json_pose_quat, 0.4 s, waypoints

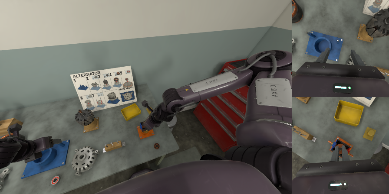R 396 -98 122, 35 26 -90, 60 -80 0, 9. L 409 392 145, 42 8 -90, 17 -99 0, 70. Base. Camera 130 -6 658, 64 -21 -74, -30 -95 1
{"right": {"position": [0.396, -0.098, 0.122], "rotation": [0.070, -0.925, -0.307, -0.213], "gripper": 0.009}, "left": {"position": [0.409, 0.392, 0.145], "rotation": [0.020, -0.972, -0.084, -0.218], "gripper": 0.070}, "base": [0.000, 0.000, 0.000]}

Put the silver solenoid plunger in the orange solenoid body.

{"right": {"position": [0.397, -0.098, 0.102], "gripper": 0.024}}
